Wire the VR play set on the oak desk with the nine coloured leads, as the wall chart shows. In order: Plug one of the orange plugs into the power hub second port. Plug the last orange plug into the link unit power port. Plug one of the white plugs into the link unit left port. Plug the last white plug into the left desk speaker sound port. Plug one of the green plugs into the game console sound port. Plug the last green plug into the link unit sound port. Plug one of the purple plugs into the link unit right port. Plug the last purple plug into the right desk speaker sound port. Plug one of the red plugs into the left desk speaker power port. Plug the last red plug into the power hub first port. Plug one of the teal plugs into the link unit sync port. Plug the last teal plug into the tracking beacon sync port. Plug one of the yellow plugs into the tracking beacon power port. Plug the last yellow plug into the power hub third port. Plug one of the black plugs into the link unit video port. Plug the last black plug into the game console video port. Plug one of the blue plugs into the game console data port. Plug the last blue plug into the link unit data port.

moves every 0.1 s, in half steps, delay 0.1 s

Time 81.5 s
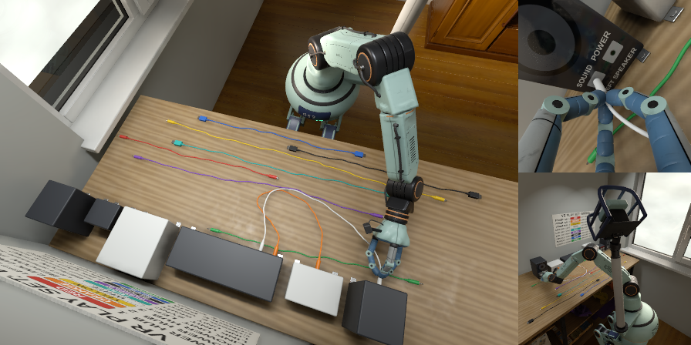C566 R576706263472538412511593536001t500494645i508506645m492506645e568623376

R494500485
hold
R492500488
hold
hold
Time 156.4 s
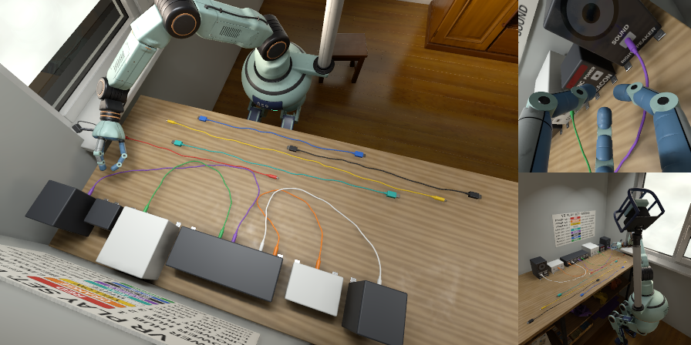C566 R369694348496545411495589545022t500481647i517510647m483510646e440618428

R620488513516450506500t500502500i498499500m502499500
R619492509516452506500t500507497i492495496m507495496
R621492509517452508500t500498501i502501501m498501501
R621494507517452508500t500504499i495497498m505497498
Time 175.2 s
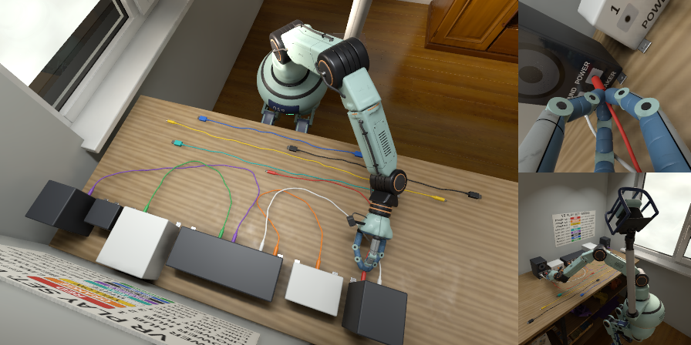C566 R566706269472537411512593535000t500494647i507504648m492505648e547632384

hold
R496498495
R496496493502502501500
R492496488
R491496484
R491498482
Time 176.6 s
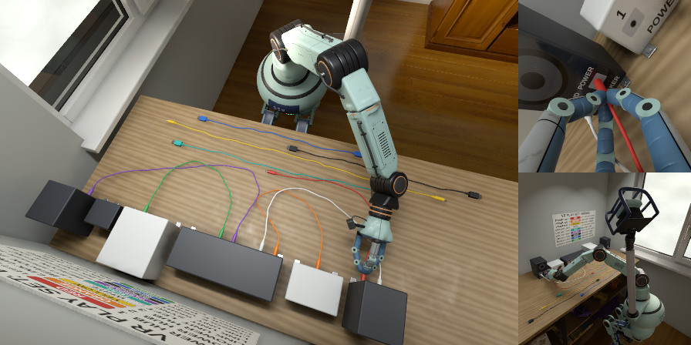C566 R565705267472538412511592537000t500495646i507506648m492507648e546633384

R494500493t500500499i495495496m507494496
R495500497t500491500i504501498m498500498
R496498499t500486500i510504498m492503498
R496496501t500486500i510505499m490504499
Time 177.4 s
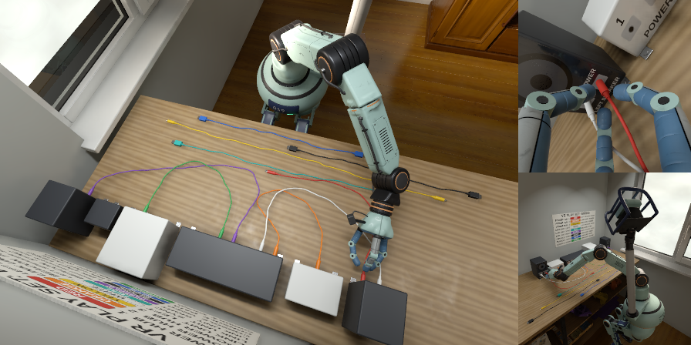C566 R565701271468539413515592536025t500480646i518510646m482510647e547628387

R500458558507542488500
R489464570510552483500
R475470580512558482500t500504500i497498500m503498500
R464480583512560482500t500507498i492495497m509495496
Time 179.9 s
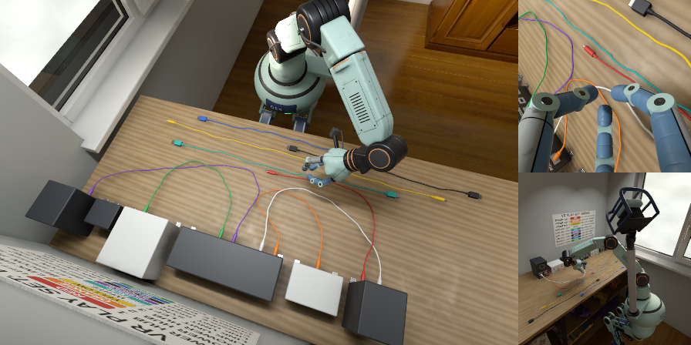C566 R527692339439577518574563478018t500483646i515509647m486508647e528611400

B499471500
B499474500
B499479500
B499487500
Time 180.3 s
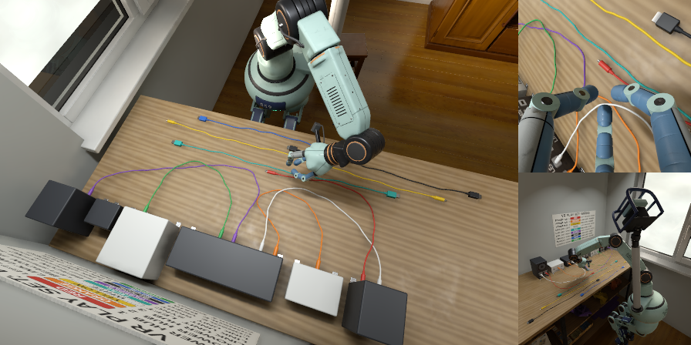C566 R515692343439577518574563478018t500483646i515509647m486508647e517611404

hold
hold
R502500499
hold
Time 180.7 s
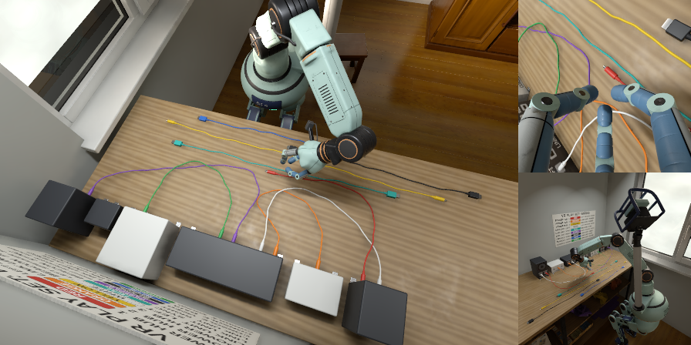C566 R514692344439577518574563478018t500483646i515509647m486508647e516611405

hold
hold
R500518500
R500536500
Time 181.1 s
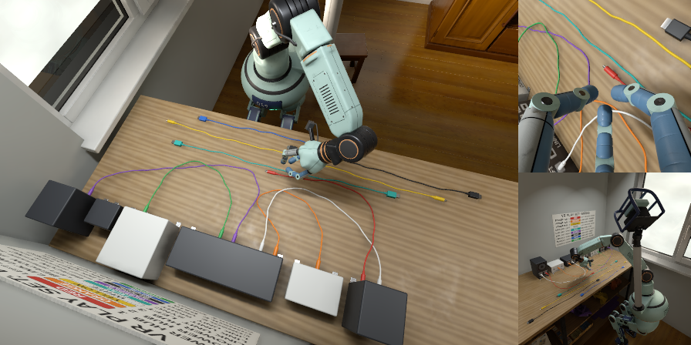C566 R513692344439577518574563478018t500483646i515508647m486508647e516611404

R498548501
R498548501
R500544500
R500536500499500498500
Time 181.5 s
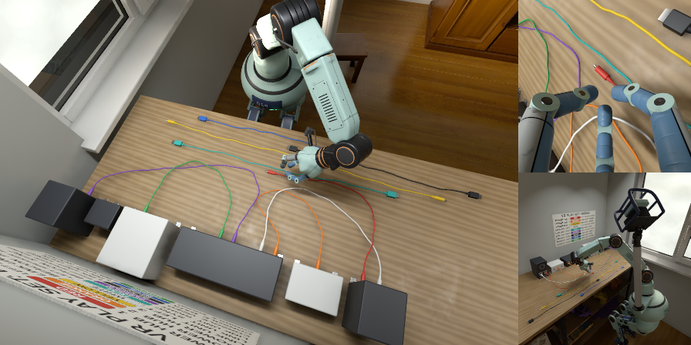C566 R513702344439577518574564478018t500483646i515509647m486508647e517615401

R498522501
hold
R500500500
hold
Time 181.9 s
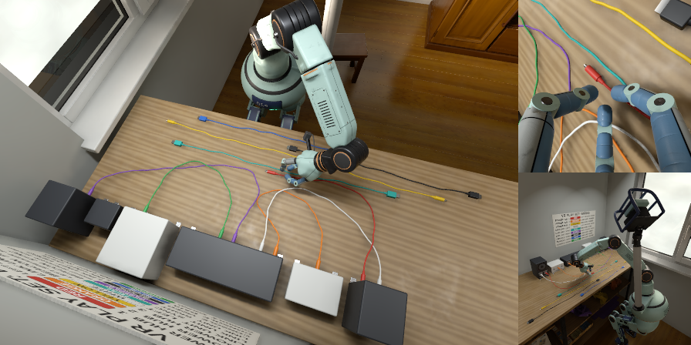C566 R513706344440578518575563478018t500483646i515509647m486508647e517615401

R498500501
R485498504
R469498507
R459502510500502500500
R457508508
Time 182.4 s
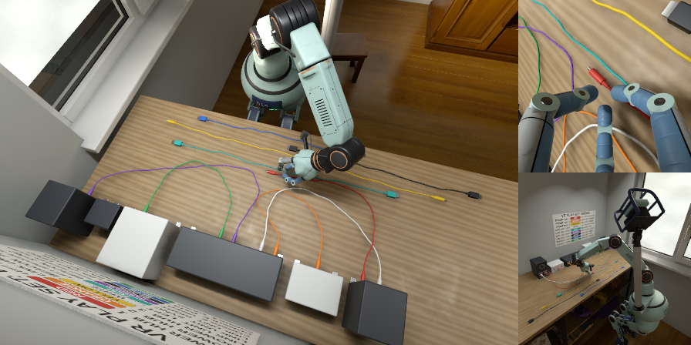C566 R509706345440578518575563478018t500483646i515509647m486508647e514613402

R463516509
R475522507
R487522504
R494518502
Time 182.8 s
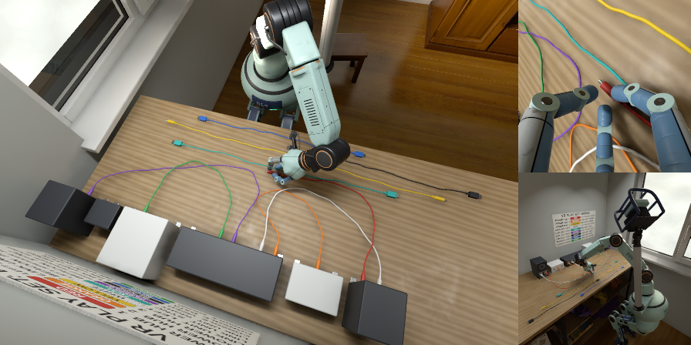C566 R502710346440578518575563478018t500483646i515509647m486508647e512613402

R501510504
R502504508
R503500510
R503500510
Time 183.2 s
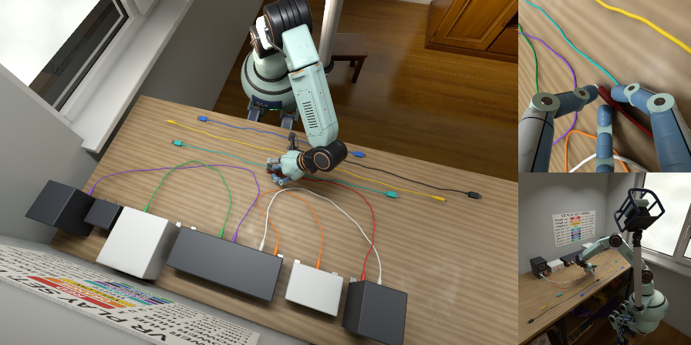C566 R502712348440578518574563478018t500483646i515509647m486508647e512613402

R505502509
R503502510
R503504512
R503506510
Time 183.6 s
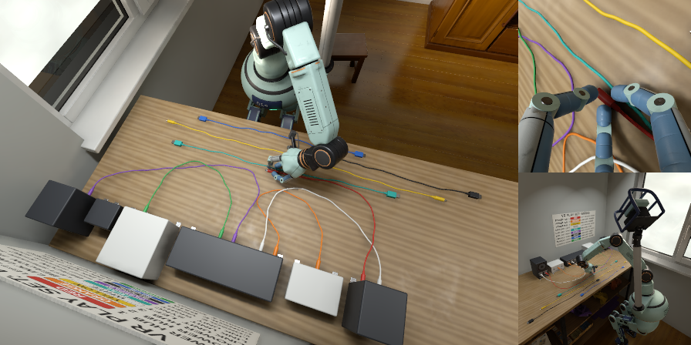C566 R502712350440578518575563478018t500483646i515509647m485507647e512612403

R502506506
R501506502m500502500
hold
hold
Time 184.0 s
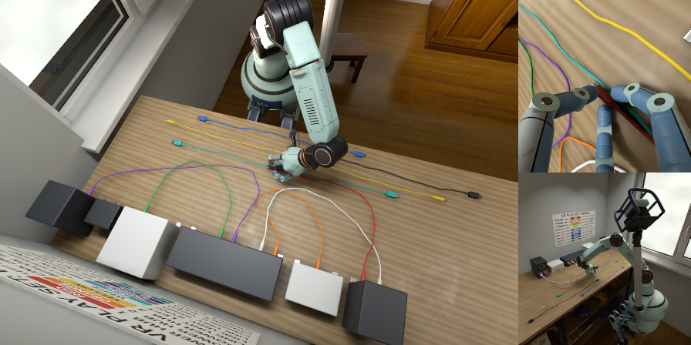C566 R503713351440578518575563478017t500483646i515508646m486508646e512612403

hold
R498502501
R500504500t500501500
R500504500t500505498i494497497m506497497
Rt500511495i486493493m514493493
Rt500516491i479489487m521489487
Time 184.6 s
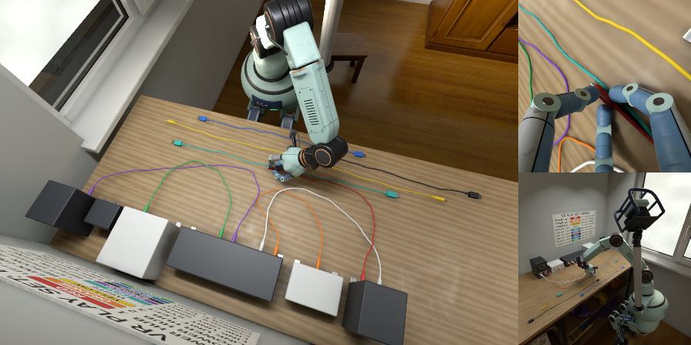C566 R503714351440578518575563478009t500488644i512505645m489505645e512612403

Rt500513493
Rt500503499i488496494m512496494
Rt500504499i486495492m515495492
Rt500512492i476489482m525489482
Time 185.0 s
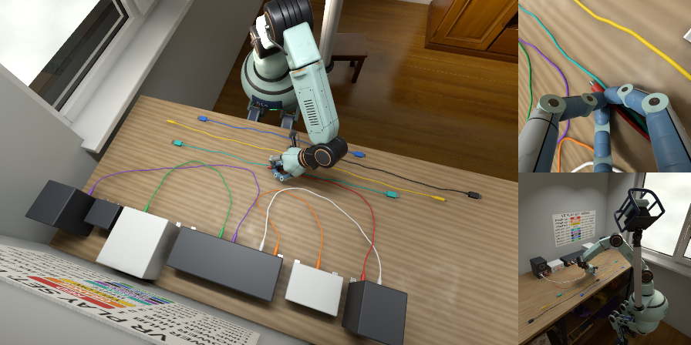C566 R503714351440578518575563478002t500494642i510502644m490502644e512612403

Rt500518488i470486475m530486475
R500496500i470486474m530486474
R500492500
R500492500
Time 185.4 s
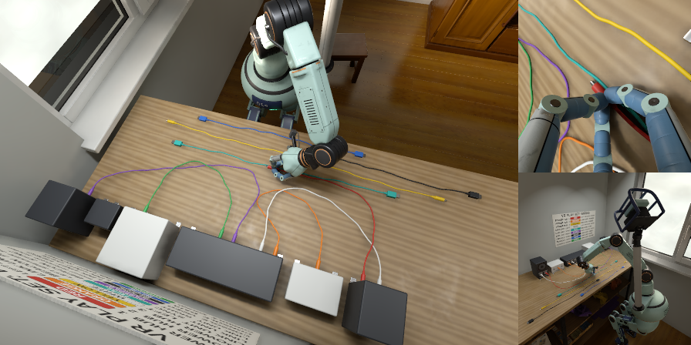C566 R503713351440578518575563478000t500496641i510502644m490502644e512612403

R500492500
R500490500
R500484500
R500480500
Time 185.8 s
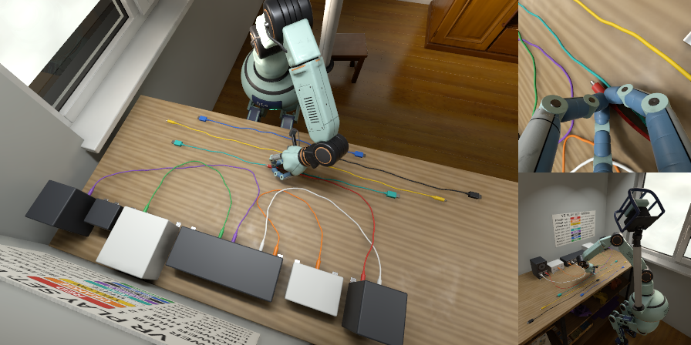C566 R503710351440578518575563478000t500496641i510502644m490502644e512611404

R500478500
R500478500
R500478500
R500486500
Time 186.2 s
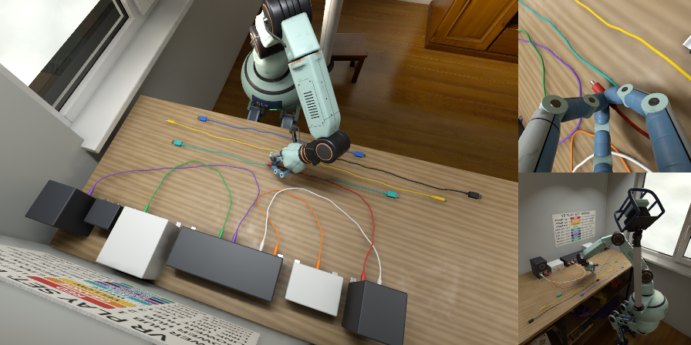C566 R503706351440578518575563477000t500496641i510502644m490502644e511609406

hold
hold
hold
R503478497500498500500
R506458492500492500500
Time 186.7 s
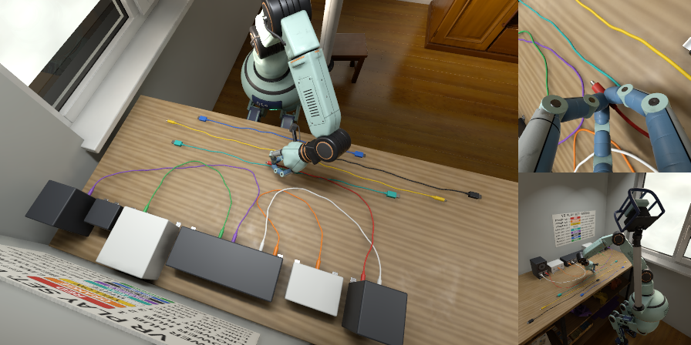C566 R503703350440578518575563478000t500496641i510502644m490502644e511608407

R514448483500480500500
R525448470501468502500
R537456454501462502500
R544466444500458500500
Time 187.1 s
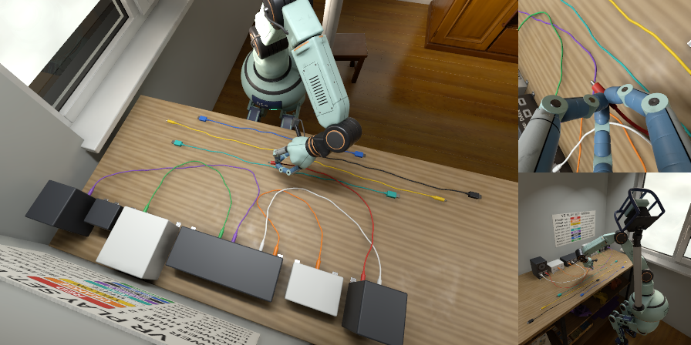C566 R508693344437577505577563494000t500496641i510502644m490502644e513606410

R549476438498456501500
R552482435498456501500
R552490435498456501500
R552494433498454501500
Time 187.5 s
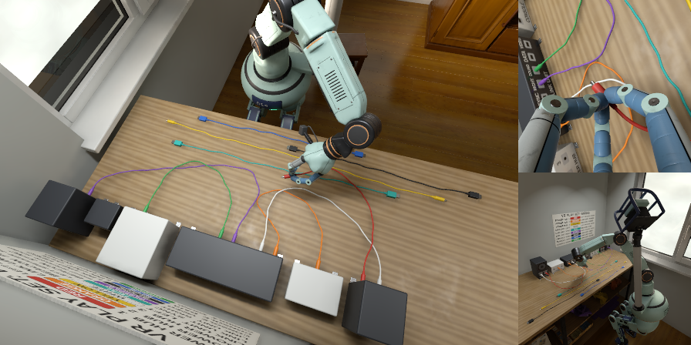C566 R519688330438577485575564519000t500496641i510502644m490502644e517608409

R552498433498454501500
R552502433498456501500
R552504433498456501500
R552508433499454498500
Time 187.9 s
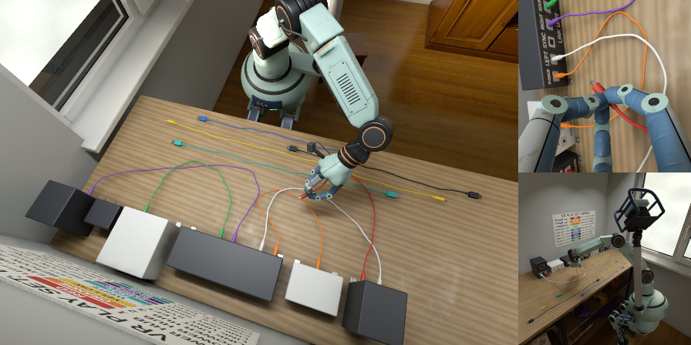C566 R530688315446577465564564542000t500496641i510502644m490502644e521611406

R552512433499454498500
R548516434498456499500
R547522430498454499500
R540528430498454499500
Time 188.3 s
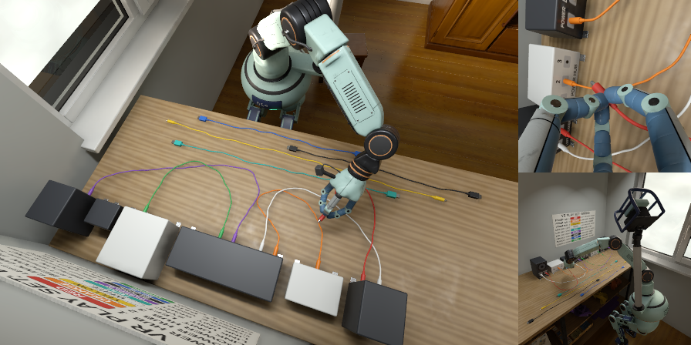C566 R541691299461577450547564561000t500497641i510502644m490502644e524616402

R530534431498456499500
R522538431498456499500
R511540438498462499500
R501538446498472499500t500515489
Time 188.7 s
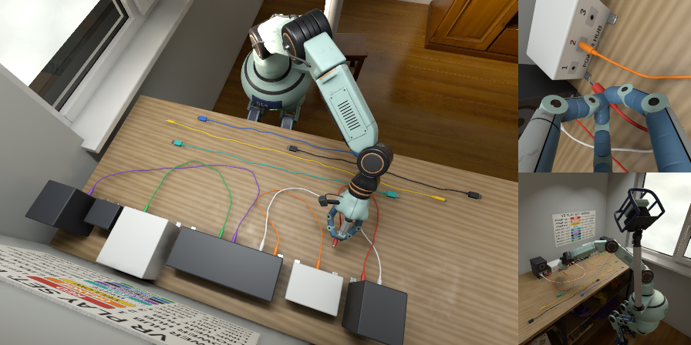C566 R547699285477577440526564572000t500497641i510502644m490502644e524623396

R496534456498484499500
R491532463
R496520478
hold
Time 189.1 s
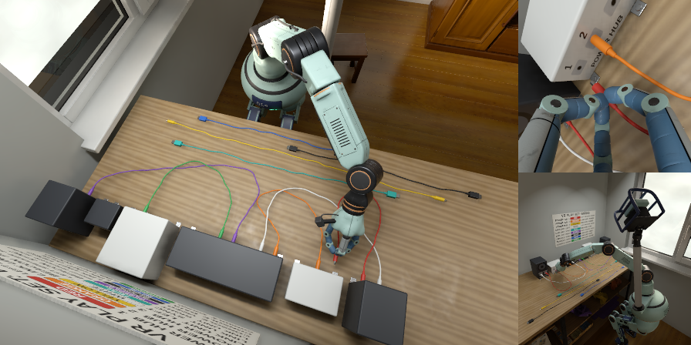C566 R546705277482576438521565573000t500497641i510502644m490502644e523630391

hold
R498500501500498500500
hold
R498500501500500500500
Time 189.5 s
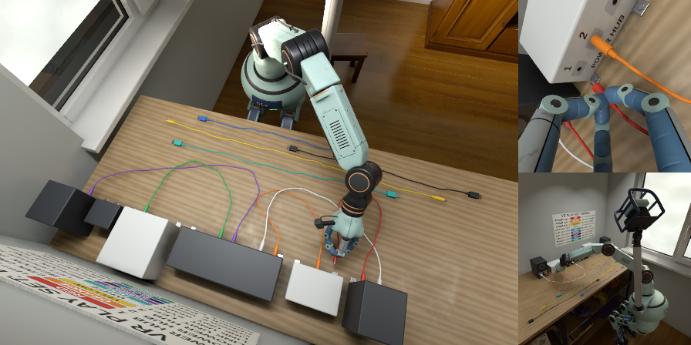C566 R546705277483576438520565573000t500497641i510502644m490502644e523630391

R499500498
R498500486498502501500
R495502474
R493502475498502501500
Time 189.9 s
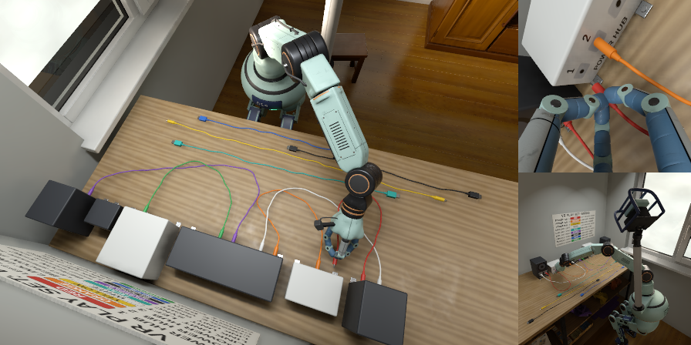C566 R545705274482576437521565573000t500497641i510502644m490502644e524633390

R494500481
R496500487
R497500488
R497500490
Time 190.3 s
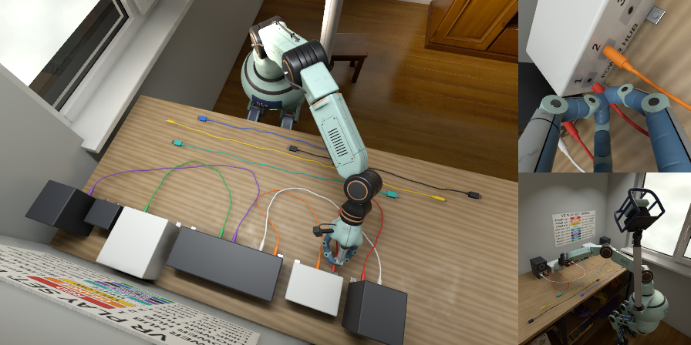C566 R544705271481575437521566572000t500497640i510502644m490502644e524636388

R498500492
hold
hold
R497500497
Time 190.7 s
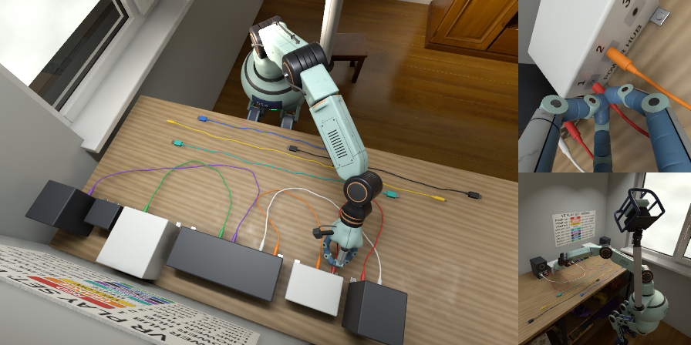C566 R544705270481575437521566572000t500497640i510502644m490502644e524637388

hold
hold
R498500492
R497500490
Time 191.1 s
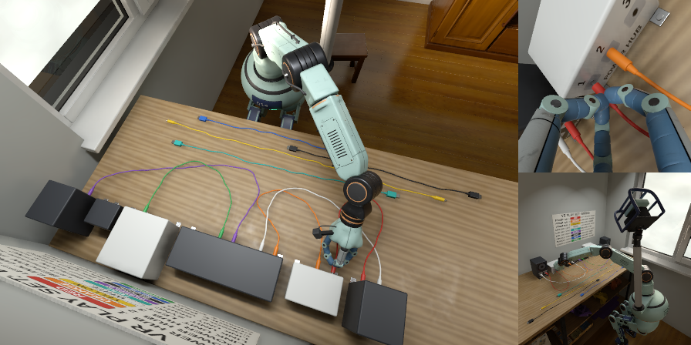C566 R544705270481576437521566572000t500497640i510503644m490502644e524637387

R495500489
R495502489t500513490
R496500493t500506495i477490483m523491483
R495500497498500501500t500493503i494499496m507500496
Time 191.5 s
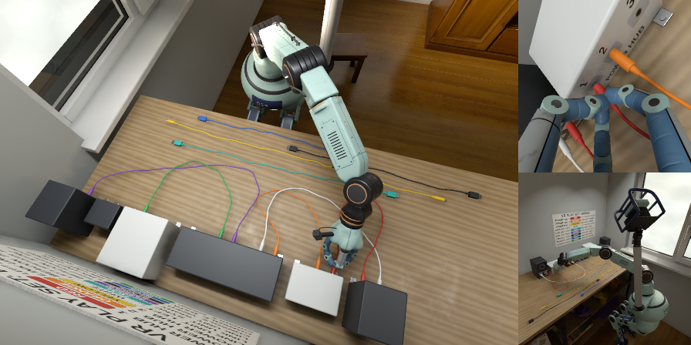C566 R544705269481576437521565573000t500498639i510503644m490502644e524638387

R497500503490500503500t500483507i506506502m494507502
R498502509483502505500t500484507i508507503m492508503
R504506515475502507500t500489504i509508503m491509503
R507508517470502511500i505503502m495505502
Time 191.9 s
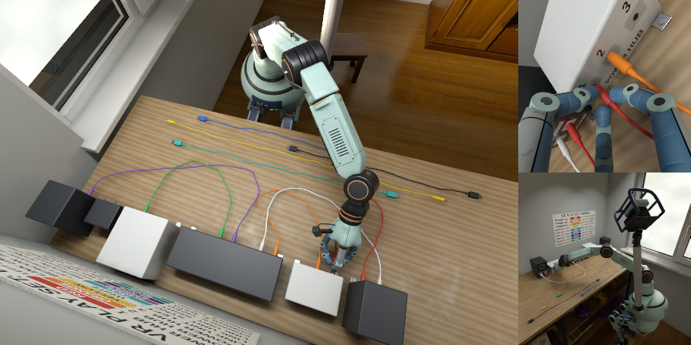C566 R544705271478567429520574564022t500481647i516509646m483509646e524633389

R507510517466502512500m499501500
R504510515463502511500t500501500i500499500
R506510515465500510500t500505498i494497497m506496497
R506508513469500509500t500502500i498499500m503498500
